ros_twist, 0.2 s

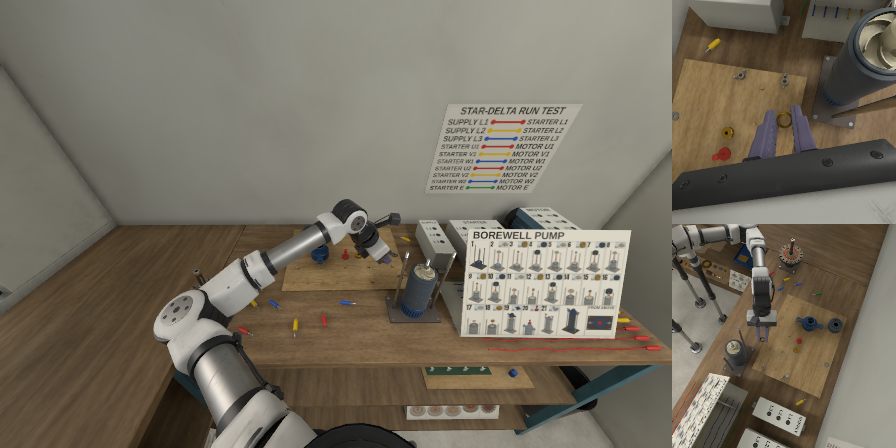R 755 -5 148, 36 -44 -82, -79 -62 -2, 19. Base. Camera 255 21 624, 78 19 -59, 24 -97 0

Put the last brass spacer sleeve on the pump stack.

twist: {linear: {x: -0.059, y: -0.046, z: 0.228}, angular: {x: -0.03, y: 0.00, z: 1.32}}
gripper: {position: 0.008}
cmd_vel: {linear: {x: 0.000, y: 0.000}, angular: {z: 0.00}}
